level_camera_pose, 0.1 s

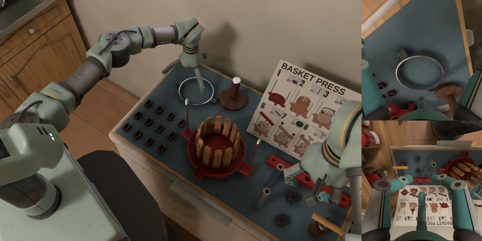R 268 627 220, 0 100 0, -43 0 91, 44, tips 0 -30 146, 26 15 146, -26 15 147. L 17 929 794, 0 100 0, 57 0 82, 142, tips 0 109 128, 95 -55 129, -96 -55 128. Base. Camera 990, -2 85 52, 100 3 0
R567657305500600500457500591044t500500500i500500500m500500500 L504732448500600500557500582142t500500500i500500500m500500500 B500500500

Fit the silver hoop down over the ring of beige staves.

Rt500501499i500501500m500500499 L507731442m500501500
